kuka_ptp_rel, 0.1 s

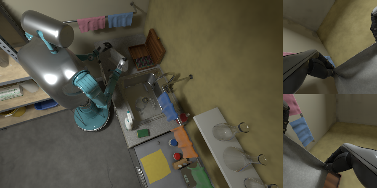R joints 4 12 -32 87 52 32 -37, 513 -100 187, 91 21 -34, 35 0 94, 0, tips 15 41 125, 22 48 125, 8 49 125. L joints 4 14 -34 87 55 33 -39, 512 103 188, 92 -21 -34, -35 -1 -94, 0, tips 14 -43 124, 22 -48 125, 4 -48 126. Torso joints 525. Base. Camera -123 -641 1278, 39 16 -91, 65 -74 15

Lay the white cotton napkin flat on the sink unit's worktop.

R: PTP_REL {A1 1.50, A2 -0.40, A3 -0.41, A4 -2.49, A5 -0.11, A6 0.38, A7 1.15}
L: PTP_REL {A1 0.95, A2 -0.64, A3 0.42, A4 -1.56, A5 0.49, A6 -1.37, A7 -0.24}
